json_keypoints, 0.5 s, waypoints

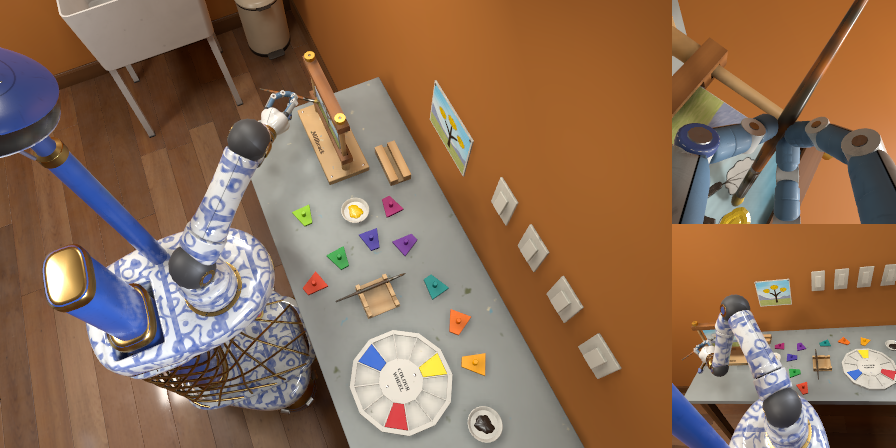R 461 485 992, 71 70 -10, 0 15 99, 4, tips 0 -13 145, 5 6 143, -5 7 142. Base. Camera 310 -584 2285, 9 42 -90, 93 -36 -8
{"arm": {"points": [376.3, 400.9, 1004.7, 461.0, 483.2, 980.2, 461.0, 486.8, 1004.1], "thumb": [0.0, -13.5, 145.2], "index": [5.3, 6.5, 142.5], "middle": [-5.2, 6.5, 142.5]}, "base": [0.0, 0.0, 0.000]}

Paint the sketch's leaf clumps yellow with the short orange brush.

{"arm": {"points": [387.9, 431.6, 1001.1, 472.5, 513.8, 975.7, 472.5, 517.6, 1001.3], "thumb": [0.0, 5.6, 133.9], "index": [-11.3, -6.5, 127.9], "middle": [11.4, -6.8, 128.7]}}
